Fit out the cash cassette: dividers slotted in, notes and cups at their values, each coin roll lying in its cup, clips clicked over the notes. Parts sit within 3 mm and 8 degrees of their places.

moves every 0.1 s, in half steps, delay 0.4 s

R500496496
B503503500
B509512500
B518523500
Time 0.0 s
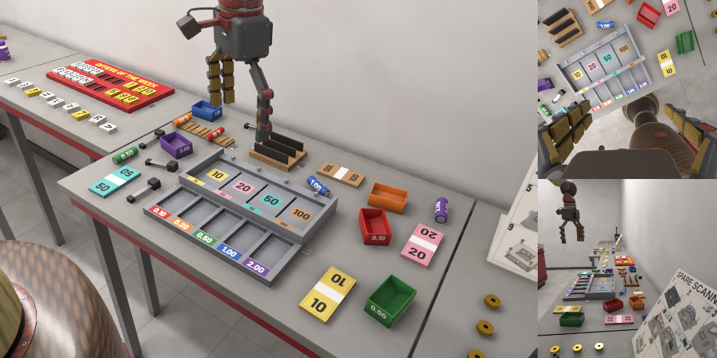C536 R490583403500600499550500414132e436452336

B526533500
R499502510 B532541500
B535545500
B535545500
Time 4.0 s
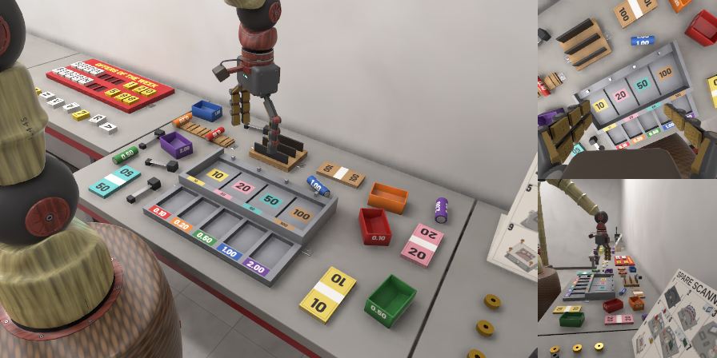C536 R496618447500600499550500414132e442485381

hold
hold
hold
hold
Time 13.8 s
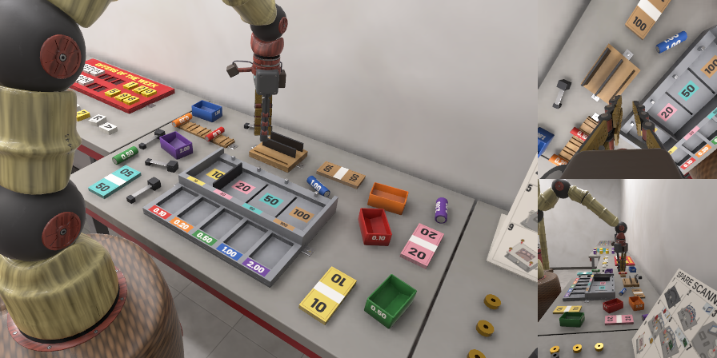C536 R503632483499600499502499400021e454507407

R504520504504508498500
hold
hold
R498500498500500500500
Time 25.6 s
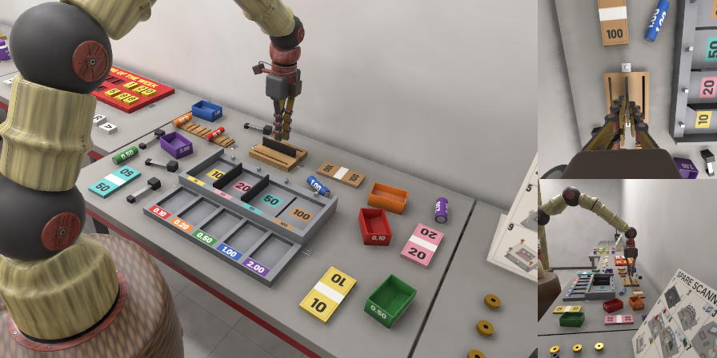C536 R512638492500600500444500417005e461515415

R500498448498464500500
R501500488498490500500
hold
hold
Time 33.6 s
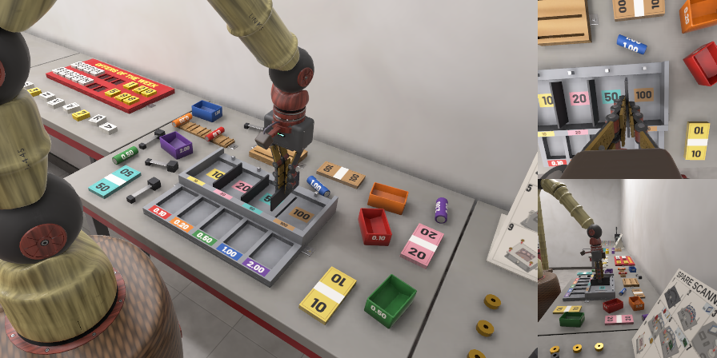C536 R513639430503600505582500443004e451497378

hold
R502504500
R502508502500500502500
R500510502
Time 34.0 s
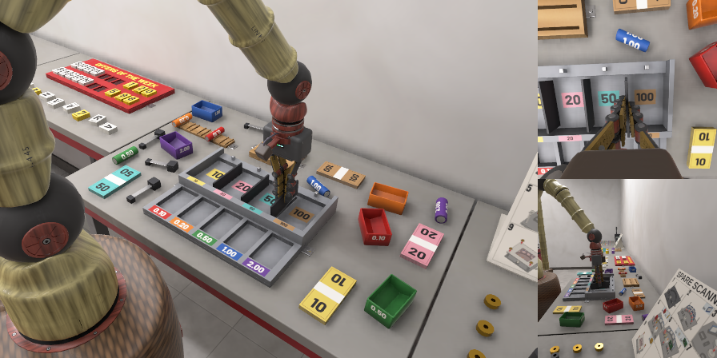C536 R513643429504600505582500443004e453499380

R500508498
R498506494
R495502492500500500500
R498502494496500502500
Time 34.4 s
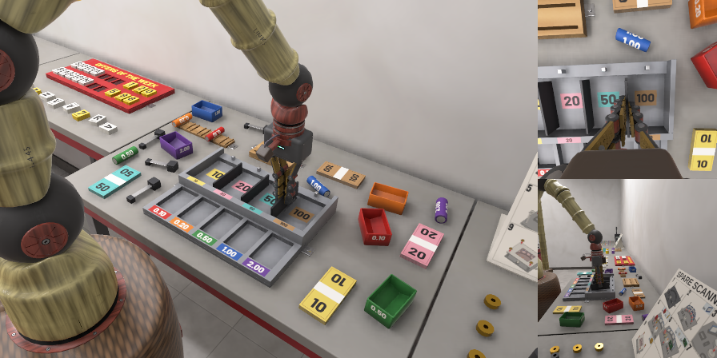C536 R514644430503600505582501443004e454499381

R500504498492500505500
R500510500490500507500
R500512500494500504500
R500506498498500502500
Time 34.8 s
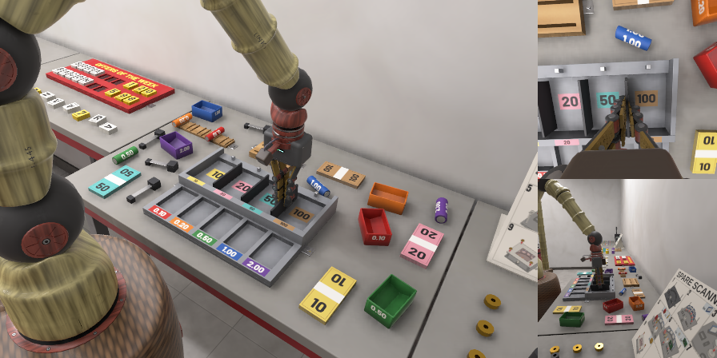C536 R513646430503600505582501443004e455500381

hold
hold
R498500498500500500512
hold
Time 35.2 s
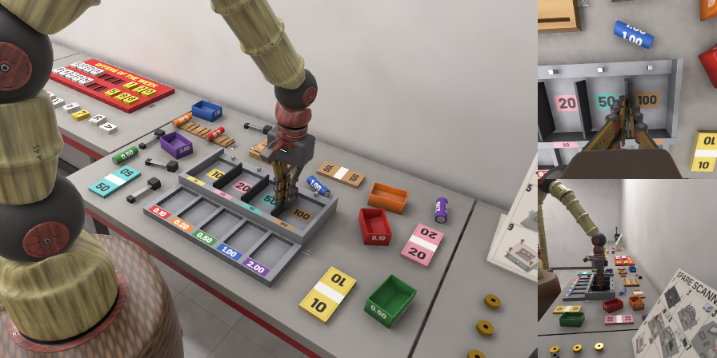C536 R514648430499600500582501443004e458502385

R500498498
hold
hold
hold
hold
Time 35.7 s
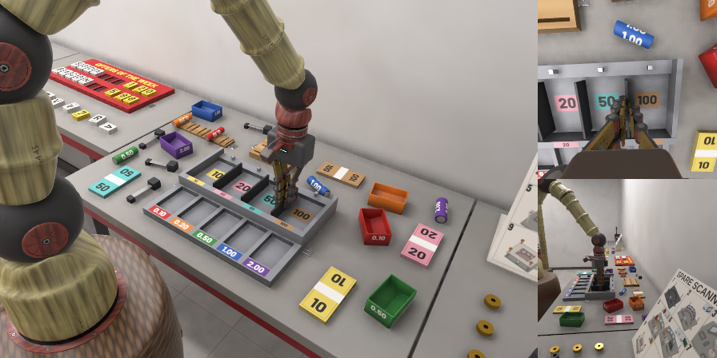C536 R514648430499600500582501443004e459502385

hold
R498482498
R498462496500500500540
R499432492502496498540
R505416482502488498540
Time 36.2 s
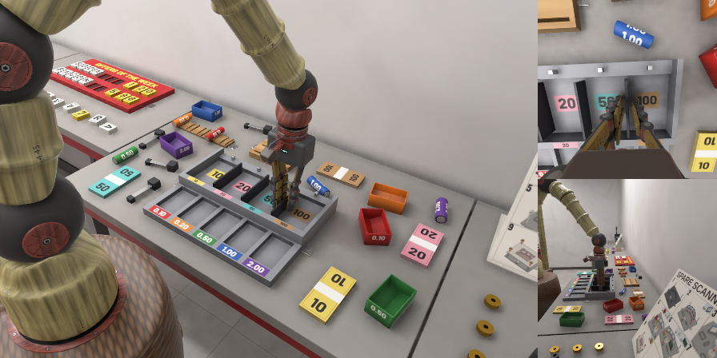C536 R514648430499600500582501443018e459502385

R516430447500462500540
R525460408498432500540
R534486385500414500540
R535496381500410500540
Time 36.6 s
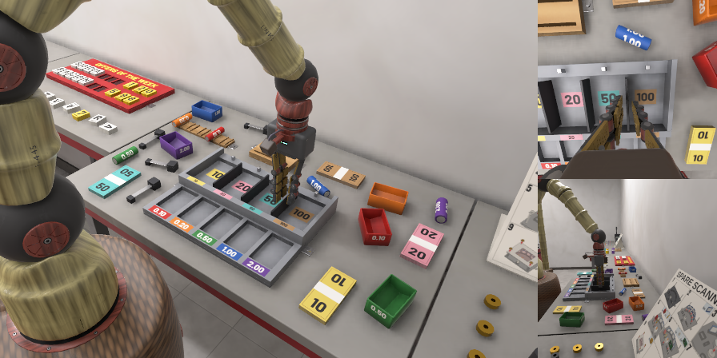C536 R514641430499600500583500444018e455499382

R533502379498408500540
R535502379498408498540
R533506379498408498540
R531514383496412498540
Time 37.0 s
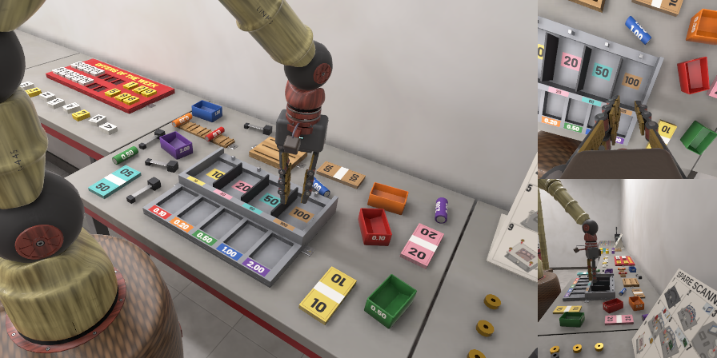C536 R519631414500600501599500483033e450494371

R525536406496430498540
R517558433498450498540
R509560463498472498540
R503544484498488498537
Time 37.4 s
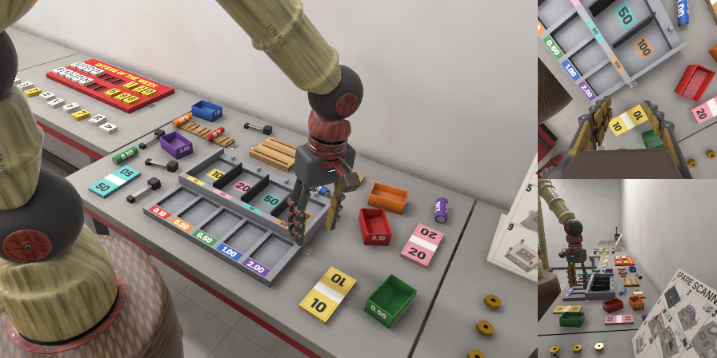C536 R526632389499600501588500548069e451494364

R498522496
hold
hold
hold
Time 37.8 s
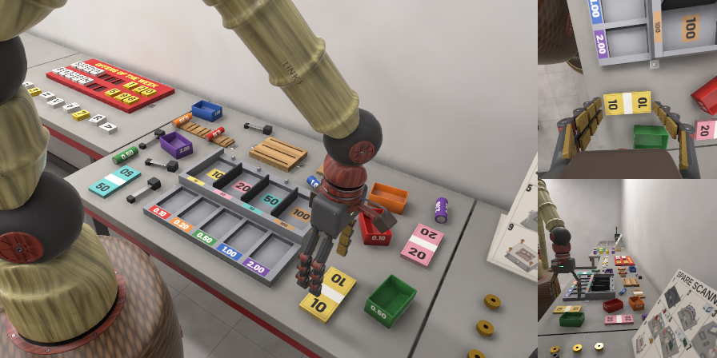C536 R530642374499600501563500578104e458497361

hold
hold
R498498500
hold
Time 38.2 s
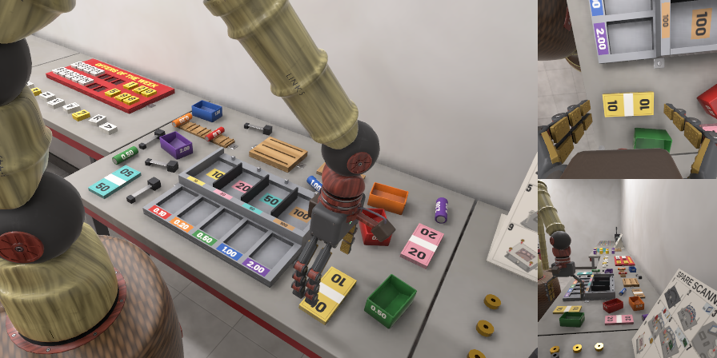C536 R530645374500600500561500579132e460498361

R498498500
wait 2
R498510502
R498524504
R496540504
R498546502500500500481
R498538500
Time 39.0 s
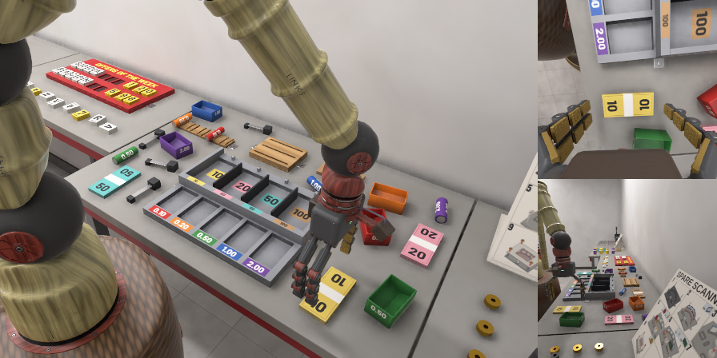C536 R530645374500600500561500579132e460498361

R498522498
R498508498
hold
hold
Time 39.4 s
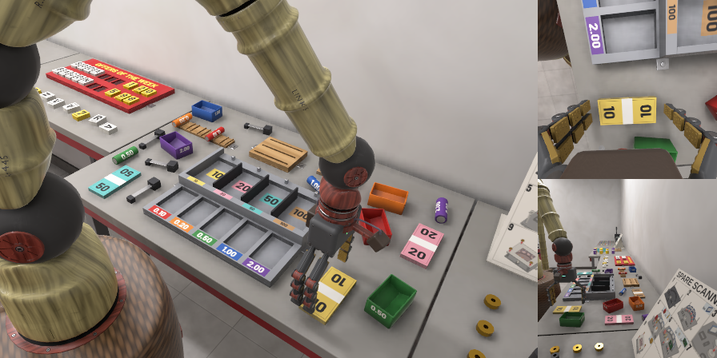C536 R530653375499600500561500579132e466502362

hold
hold
hold
R498480500500500500493
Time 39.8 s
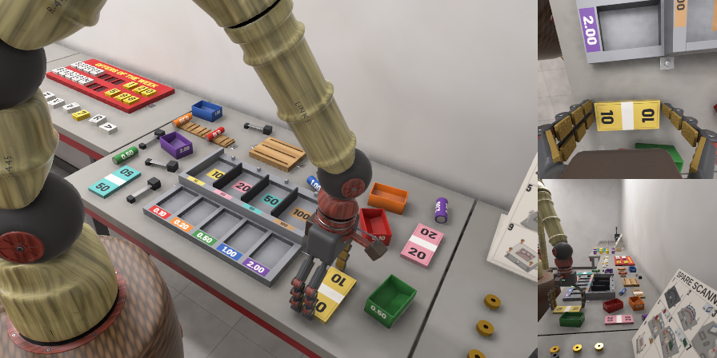C536 R530657375500600500561500579125e468503363

R498458500500500500504
R498426500
R492406505
R472412534498498502500
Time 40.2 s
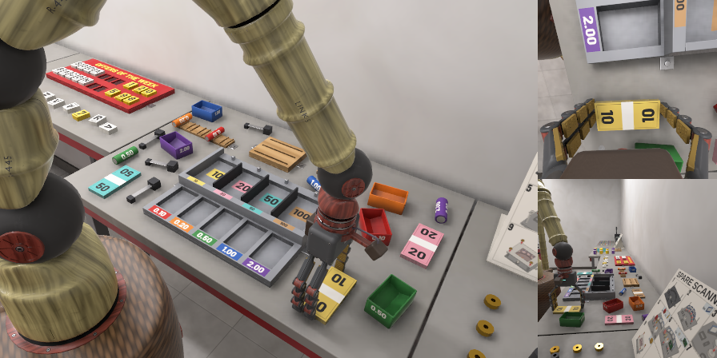C536 R530657375500600500561500579120e468503363

R449438568
R433468595496498504500
R424488606496498504500
R420498610498498504500
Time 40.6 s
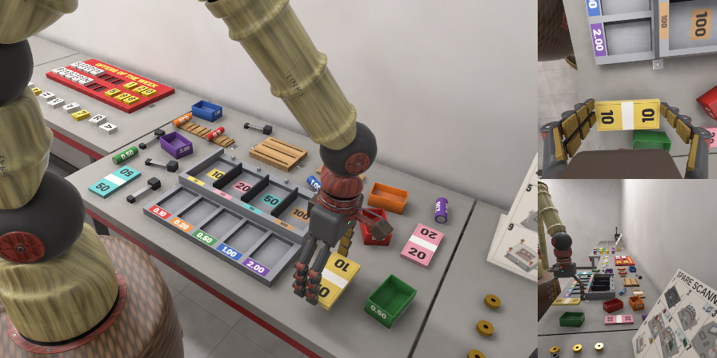C536 R530646375500600500562500579119e459498361

R418500608500498504500
R418500608500498506500
R418500608498498506500
R420500608498498506500
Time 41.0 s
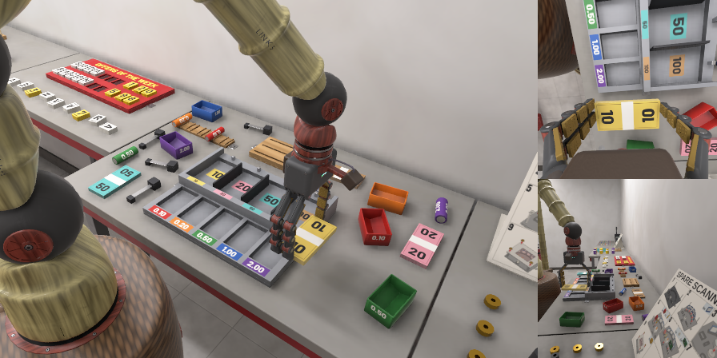C536 R517635393499600496561504579120e448494366

R420500608498498506500
R418498608498498506500
R418498608500498504500
R418500608500498504500
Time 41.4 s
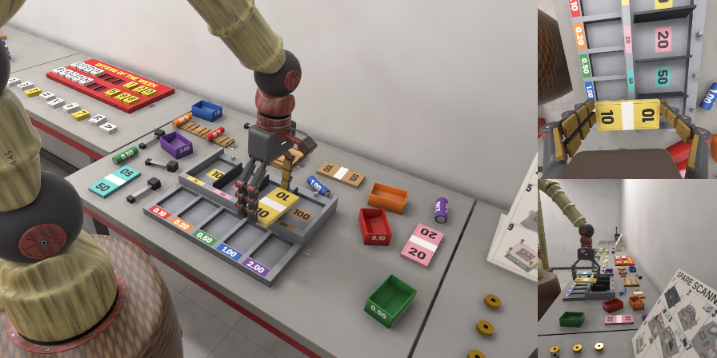C536 R501635416497600493560507580120e444494373

R422502606498496506500
R429516598
R440534581500498504500
R461542547500500504500
